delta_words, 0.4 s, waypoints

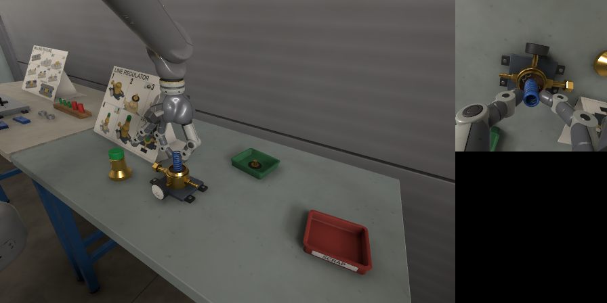R -128 322 558, 0 100 0, -91 0 42, 23, tips 0 -24 176, 30 125 157, 0 22 178, -30 125 157. Base. Camera 441, 3 49 87, 100 -5 0

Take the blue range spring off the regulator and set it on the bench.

R left 6 up 38 near 13 close 18t500510496i500493506m500483493r500493506 B500500500
